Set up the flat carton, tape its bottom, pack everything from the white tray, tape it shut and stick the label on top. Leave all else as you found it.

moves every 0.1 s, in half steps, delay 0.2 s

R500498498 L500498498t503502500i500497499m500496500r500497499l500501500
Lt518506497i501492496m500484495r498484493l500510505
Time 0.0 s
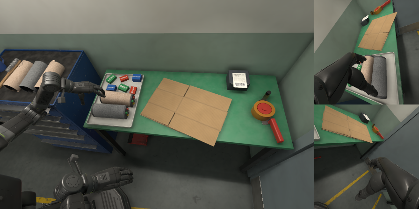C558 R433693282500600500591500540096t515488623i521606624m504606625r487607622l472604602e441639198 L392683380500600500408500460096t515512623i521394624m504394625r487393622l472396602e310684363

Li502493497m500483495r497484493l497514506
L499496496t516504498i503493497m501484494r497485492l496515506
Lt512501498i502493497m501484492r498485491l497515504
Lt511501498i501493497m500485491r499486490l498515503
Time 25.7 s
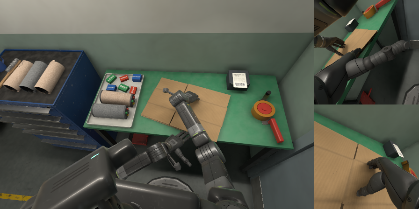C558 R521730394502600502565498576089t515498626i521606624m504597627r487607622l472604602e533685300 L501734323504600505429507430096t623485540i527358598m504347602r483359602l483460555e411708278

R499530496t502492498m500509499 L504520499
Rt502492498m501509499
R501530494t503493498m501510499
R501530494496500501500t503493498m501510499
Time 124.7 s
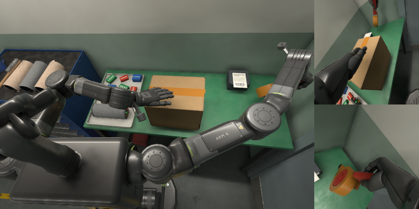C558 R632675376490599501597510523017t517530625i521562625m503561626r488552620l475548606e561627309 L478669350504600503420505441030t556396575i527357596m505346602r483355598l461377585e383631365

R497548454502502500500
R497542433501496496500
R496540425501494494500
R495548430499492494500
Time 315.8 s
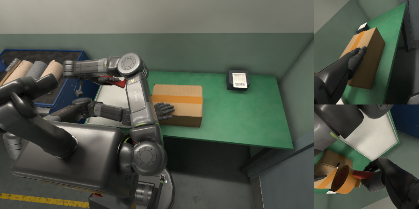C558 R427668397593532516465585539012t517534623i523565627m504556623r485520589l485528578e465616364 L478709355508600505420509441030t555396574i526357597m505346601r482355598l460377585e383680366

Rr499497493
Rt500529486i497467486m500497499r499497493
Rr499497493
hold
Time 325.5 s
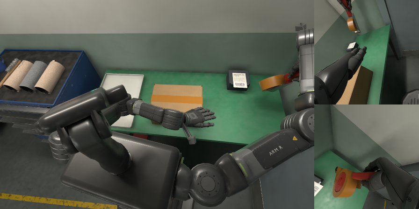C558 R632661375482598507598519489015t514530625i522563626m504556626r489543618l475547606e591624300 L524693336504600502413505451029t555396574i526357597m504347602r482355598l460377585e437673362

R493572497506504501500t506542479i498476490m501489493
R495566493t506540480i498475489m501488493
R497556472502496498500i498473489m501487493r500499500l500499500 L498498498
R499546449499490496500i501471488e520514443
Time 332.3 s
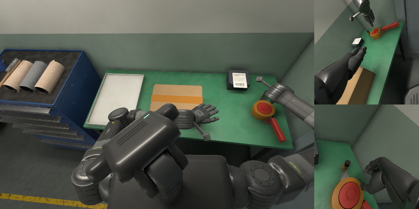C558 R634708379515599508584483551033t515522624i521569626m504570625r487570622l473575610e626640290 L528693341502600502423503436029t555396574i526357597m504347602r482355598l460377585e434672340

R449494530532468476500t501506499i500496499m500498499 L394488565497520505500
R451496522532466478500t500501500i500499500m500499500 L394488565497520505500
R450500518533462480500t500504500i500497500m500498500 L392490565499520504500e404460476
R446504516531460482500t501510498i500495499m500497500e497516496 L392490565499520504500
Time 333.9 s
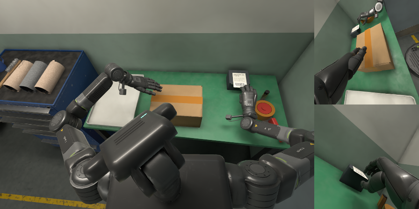C558 R598715397514557581510418557026t515526624i521567625m504567625r487568622l473570610e620656295 L458687384492600498403491475029t555396574i526357597m504347602r482355598l460377585e385653329

hold
hold
R499496496 L502498498
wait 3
R501500506t500501500r500499500l500499500
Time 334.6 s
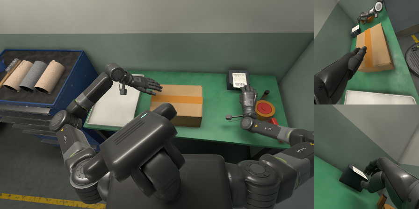C558 R598715397514557581510418557026t515526624i521567625m504567625r487568622l473570610e620656295 L459687384492600498403491475029t555396574i526357597m504347602r482355598l460377585e385653329

R503502514t500505499i500498499m500499499
R503508526t500500501i501500500m500501500
R505510536t500504500i500498500m500499500
R506510540t501507498i500496499m500498500
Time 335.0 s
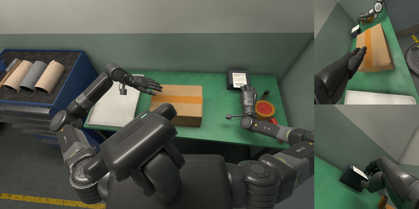C558 R599715399514557581510418557023t515529624i521566625m504567625r487567622l473569610e620656296 L459687384491600498403491475029t555396574i526357597m504347602r482355598l460377585e385653329

R505504536t500499500i500501500m500499500
R503500528i500502500e486502523
R502498522i500503501
R503498516
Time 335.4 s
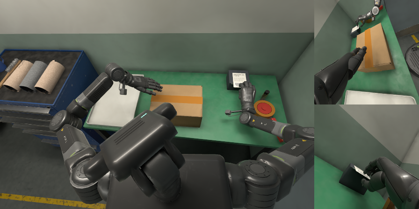C558 R600717406514557581510418557019t515531624i521564625m504566625r487567622l473569610e617659300 L459687384491600498403491475029t555396574i526357597m504347602r482355598l460377585e385653329

R502498510
hold
hold
hold
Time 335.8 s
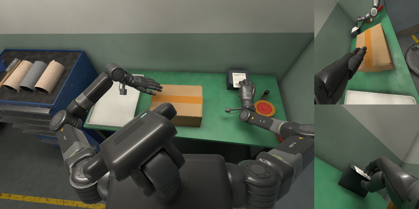C558 R600718410514557581510418557024t515527624i521566625m504566625r487567622l473569610e615659303 L459687384491600498403491475029t555396574i526357597m504347602r482355598l460377585e385653329

R500498502t500506500i500495500m500496500r500495500l500495500
R501498504
R499496504i500495500m500496500r500494500l500494500
R498496500t500505500i500495500m500496500r500494500l500494500
Rt500504500i500495500m500496500r500494500l500494500
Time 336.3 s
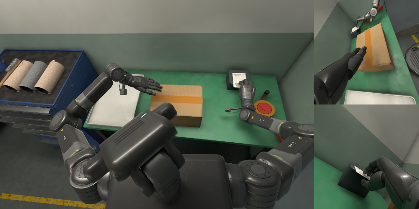C558 R601718410514557581510418557016t515532624i521562625m504563625r487563622l473565610e614659304 L459687384491600498403491475029t555396574i526357597m504347602r482355598l460377585e385653329

Rt500504500i500495500m500496500r500494500l500494500
Rt500505500i500494500m500496500r500494500l500494500
Rt500505500i500499500m500496501r500494500l500494500
Rt500505500m500498500r500498500
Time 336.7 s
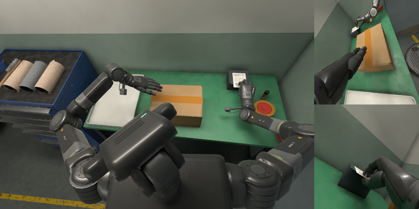C558 R600717410514557581510418557007t515537625i521558626m504558625r487556622l472558610e614659304 L459687384491600498403491475029t555396574i526357597m504347602r482355598l460377585e385653329

Rt500504499i500495499m500499500r500498499
R499498494t501508497i500492498m500498498r501496498
R497494486t501508497r501496498
R494490471
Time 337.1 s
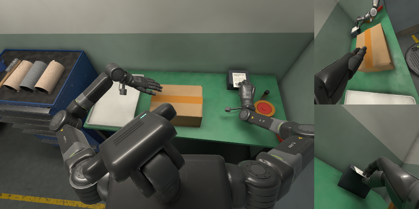C558 R600717410514557581510418556005t515538625i521557626m504558626r487554623l472553610e614659304 L459687384492600498403491475029t555396574i526357597m504347602r482355598l460377585e385653329

R491482453i499492497m500498499
R487466433t500507498i499490497m500497499l500499500
R488446429t501509497
R481434430t501509497i499494498
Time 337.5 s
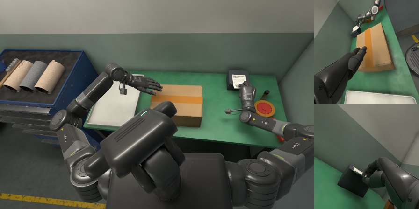C558 R600715405514557581510418557000t515541624i521553625m504556624r488552621l472553610e617657300 L459687384491600498403491475029t555396574i526357597m504347602r482355598l460377585e385653329

R471430432502498502500m501497499l500499499
R449430445e520468466
R429436457505498503500l500499500e510478488
R413438470507498503500
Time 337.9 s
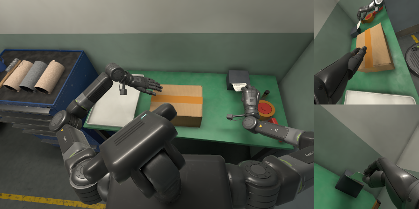C558 R595702391513557581510418556000t515542624i521552625m504555625r488551621l472551609e624650289 L459687384491600498403491475029t555396574i526357597m504347602r482355598l460377585e385653329

R410440476509498502500
R407440483510500500500
R406442487510500500500
R405444494510500498500e473522552
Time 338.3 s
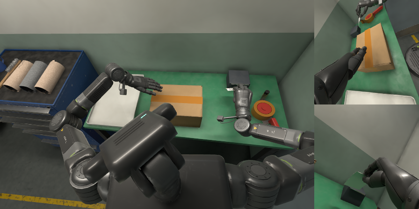C558 R579690385512553584511415552000t515542624i521552625m505555625r488551621l472551609e625648289 L459687384491600498403491475029t555396574i526357597m504347602r482355598l460377585e385653329

R404446500510500498500e467524561
R401450503508500499500e458526569
R399456503506500499500e450532571
R396462501502498500500e442530572
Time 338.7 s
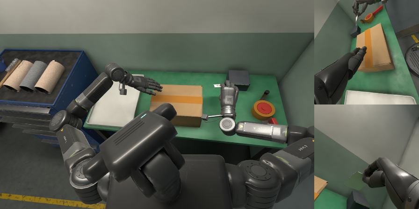C558 R560679384513548587510412547000t515542624i521552625m505555625r488551621l472551609e620652298 L459687384491600498403491475029t555396574i526357597m504347602r482355598l460377585e385653329

R394468500e435530574
R394474498498498498500e426530573
R393482496494498499500e420530570
R391488494492496500500m500496499e413528565
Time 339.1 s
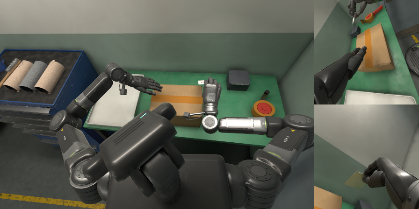C558 R539672385512547588510412546000t515542624i521552625m505555625r488551621l472550609e609658313 L459687384491600498403491475029t555396574i526357597m504347602r482355598l460377585e385653329

R391490492490498500500e406524561
R395496494488498500500e402522553
R403498494487498498500e405518545
R426500496491498498500e427512532
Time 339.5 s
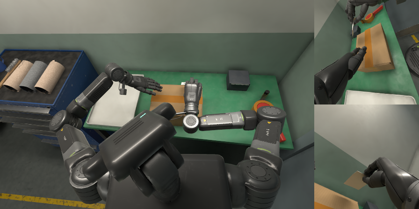C558 R518671384511552585509415552000t515542624i521552625m505554625r488551621l472550609e592664326 L459687384492600498403491475029t555396574i526357597m504347602r482355598l460377585e385653329

R453498497494500499500e449506520
R477500498
hold
hold
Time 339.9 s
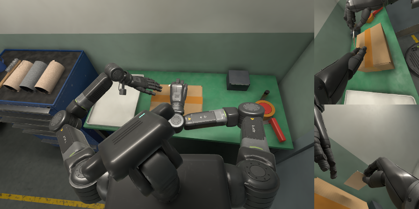C558 R504671384511557581508418557000t515542624i521552625m505554625r488551621l472550609e576666333 L458687384492600498403491475029t555396574i526357597m504347602r482355598l460377585e385653329

hold
hold
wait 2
R506498497
Rt502509497m500496497 L502498498
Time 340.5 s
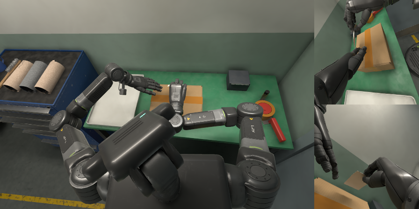C558 R503671384511558581508418557000t515542624i521552625m505554625r488551621l472550609e575667333 L458687384492600498403491475029t555396574i526357597m504347602r482355598l460377585e385653329

hold
hold
R502506498
R501518496 L504498499
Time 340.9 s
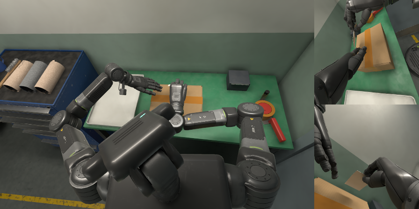C558 R504671384511558581508418557000t515542624i521553626m504553624r488551621l472550609e576667333 L458687384492600498403491475029t555396574i526357597m504347602r482355598l460377585e385653329

R500534492 L512504500
R500546488 L527510501
R499554482e497546472 L550520505
R500556480e496550468 L569528507
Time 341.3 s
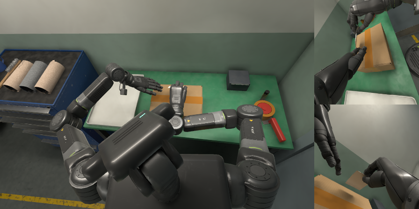C558 R504676383511558581508418557000t515542624i521553626m504553624r488551621l472550609e576669332 L460688384492600498403491475029t555396574i526357597m504347602r482355598l460377585e386653330

R499556472e497552462 L577538508500502500500
R498550468e494550460 L573542509
R496548468e495552454 L550542505
R497548472e496550456 L524542499
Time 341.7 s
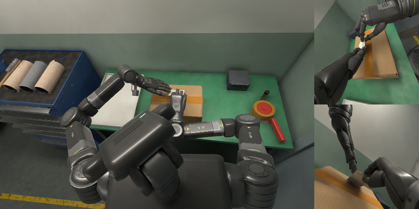C558 R503688379511558581508418557000t515542624i521553626m504553624r488551621l472550609e575678326 L472695386492600497403491476029t555396574i526357597m504347602r482355598l460377585e394657334

R498538478m500498499e496534468 L506536497
R499526486 L499532496
L499530496
L499530496
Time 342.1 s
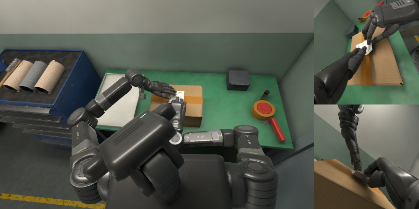C558 R503696374511558581508418557000t515542624i521553626m504554624r488551621l472550609e574687318 L477703387492600497403491476029t555396574i526357597m504347602r482355598l460377585e399661336

L499526496
L499524496
R502500500
Li501500501m500505506
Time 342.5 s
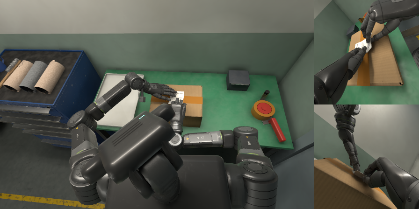C558 R502697374511557581508418557000t515542624i521553626m504554624r488551621l472550609e574688317 L477706387495600499403495476032t555396574i526356596m504342596r482354596l460377585e398663334

Li501501502m500506507
Lm500506508r500502502
L501514496m500509511r500502503
Lm500510512
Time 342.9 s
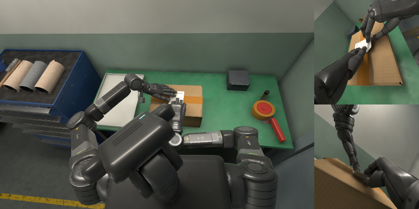C558 R502697374511557581508418557000t515542624i521553626m504554624r488551621l472550609e574688317 L477707387496600500403496476033t555396574i527355595m504342596r482354596l460377585e397664333

Li500502503m500509510r500502503
Lm500509511r500501501
R500500502 Li500501501m500510511
Li500502503
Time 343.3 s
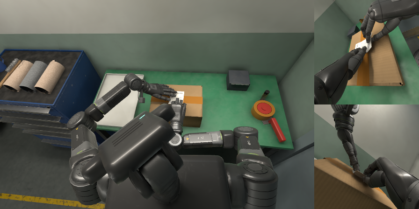C558 R502697374511557581508418557000t515542624i521553626m504554624r488551621l472550609e574688317 L477707387497600500403497476032t555396574i527356596m505343597r482355597l460377585e397664333

R502498502 Lm500512513r500502502
Li500501501
Lr500502502
Rt501504499i500497499m500499500 Lm500512513
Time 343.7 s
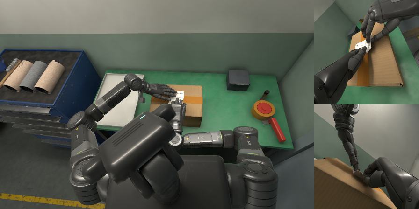C558 R502697374511557581508418557000t515542624i521553626m504554624r488551621l472550609e574688317 L477706387497600500403497476031t555396574i527356597m504344598r482355597l460377585e397664333

R502496500t499500500i500499500m500499500 Li500501500
R502494500t500499500i500501500m500501500r500501500l500501500 L497514496m500513514
R502494502t500498500i500502500m500502500r500502500l500502500 Li500502501m500514514
R500496502t500498500i500503500m500503500r500503500l500503500 Li500502502m500514515
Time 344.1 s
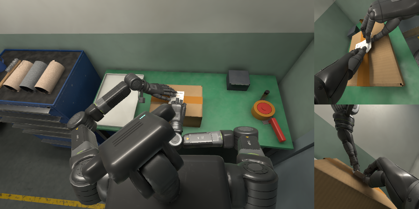C558 R502697374511557581508418557000t515541624i521554626m504554624r488551621l472551609e574688317 L477706387497600500403497476031t555396574i527356596m504344598r482355598l460377585e397664333

Rt500497500i500503500m500504500r500504500l500504500 Li500503502m500515515
R499498496t500491500i500508500m500507501r500509500l500511500 L497516494i500503502m500515515
R500498492t500490500r500509501l500510500 Li500502502m500516516
R500498480t500491500i500505500 Li500500501m500516516
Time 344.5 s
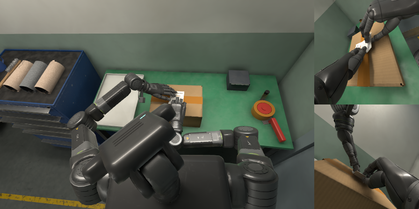C558 R502696374511557581508418557004t515538624i521556626m504557624r488554621l472554609e574687318 L478706387497600500403497476030t555396574i527358597m504344599r482356598l460377585e397664333

R499498464t499494500l500504500e499522474 Li500500501m500517516r501500500
R520492454500494500500t499500500e527518462 L497518493i500501501m499517517
R557482455500486500500t500502500e578492459 L498518488i500501502
R589476456500480500500t500503500e624458458 L501518482m500518517r500499500
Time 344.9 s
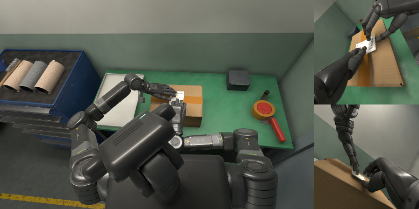C558 R502696369511558581508418557020t515528624i521563626m504562625r488562622l472564609e574689315 L478706387497600500403497476030t555396574i527358598m504345600r482356598l460377585e397664333

R604476460500476500500e645432450 L501518471
R611480463500474500500t500501500e650410435 L501518463i501499500m503518517
R614486466500472502500e649390417 L498518456i501499499m504518517r500500499
R614492470500472502500e634374401 L495518454m507518517r500500499
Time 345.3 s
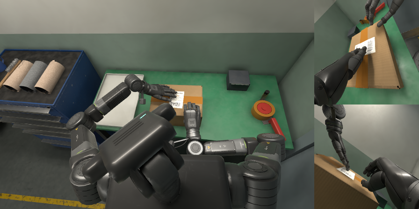C558 R519692361500557582499418557017t515531624i521563626m504562625r488562622l472565609e594683307 L478706384497600500403497475029t555396574i526358598m497346601r483355598l460377585e396664333

R615496472500472500500e611366387 L493518452i501501501m509518517
R613496472500474500500e586366384 L493518454i501500500m510519518
R611496473500474500500e560372385 L491518453m511519517
R593498476500478500500 L491520453m512519518
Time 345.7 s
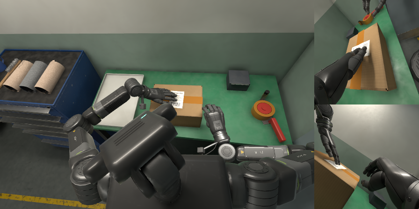C558 R540690354483557580489418556017t515531624i521563626m504562625r488562622l472565609e621660288 L478706377497600501404497474030t555396574i527356596m496346601r483355597l460377585e393665330

R566498481498484498500 L491520453i500501501m514519518
R537500489498492500500 L491520455m514520518
R516498497 L492518457m514520518
L491518463m514520518
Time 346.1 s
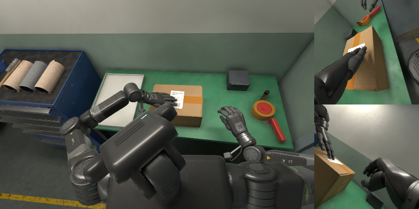C558 R556690350473558577480418554017t515531624i521563626m504562625r488562622l472565609e630639269 L478706370497600501404497474030t555396574i527357597m498346601r483355597l460377585e390665327

R498500502500500500500 L492520469m514520517
L494510479m514521517
L495496487m513521517
L497466494
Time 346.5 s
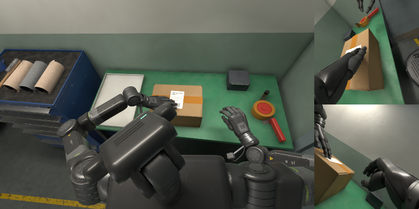C558 R558690350472557577481418554017t515531624i521563626m504562625r488562622l472565609e630637267 L477706365497600501404498474030t555396574i527357597m503346601r483355597l460377585e387665325

L498428500m508519514
L499398506m504515510
L502382510m497495497e514440540
R500498500 L501398508m492486490
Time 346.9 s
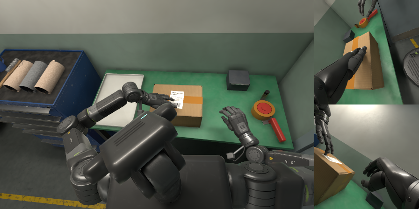C558 R558690350472557577481418554017t515531624i521563626m504562625r488562622l472565609e630637267 L477696365493600498403493475020t555396574i527357597m516366618r483355597l460377585e388662327

L501424506m492484489
L501458504m492489491
L498482502m495492493
L498494500m497495494
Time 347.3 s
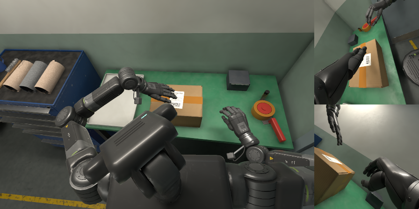C558 R558690350472557577481418554017t515531624i521563626m504562625r488562622l472565609e630637267 L478678366492600498403491476026t555396574i527357597m509353609r483355597l460377585e390653334

hold
hold
hold
hold
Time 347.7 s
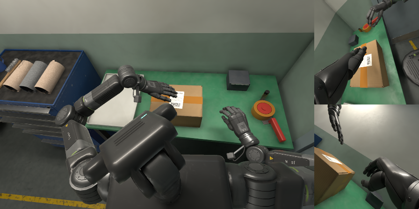C558 R558690350472557577481418554017t515531624i521563626m504562625r488562622l472565609e630637267 L478677366492600498403491476029t555396574i527357597m505347602r483355597l460377585e391651334

R496498501 L498500500
R494498501 L496502503
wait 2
R498498498
hold
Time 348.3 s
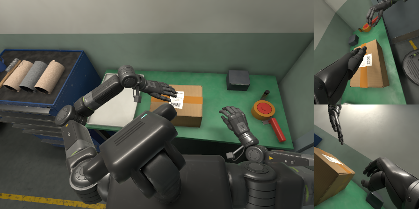C558 R557690350472557577481418554017t515531624i521563626m504562625r488562622l472565609e630637268 L478677367492600498403491476029t555396574i527357597m505347602r483355597l460377585e391652334

hold
hold
hold
hold
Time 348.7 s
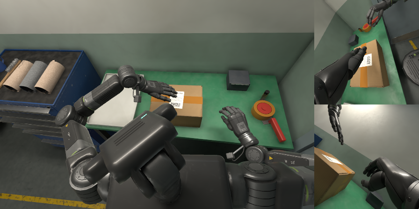C558 R557690350472557577481418554017t515531624i521563626m504562625r488562622l472565609e630637268 L478677367492600498403491476029t555396574i527357597m505347602r483355597l460377585e391652334

hold
hold
R498498500
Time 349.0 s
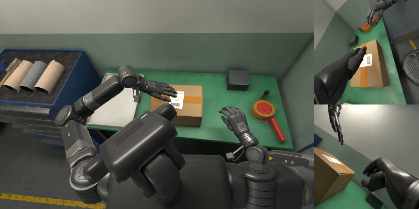C558 R557690350472557577481418554017t515531624i521563626m504562625r488562622l472565609e630637268 L478677367492600498403491476029t555396574i527357597m505347602r483355597l460377585e391652334

done
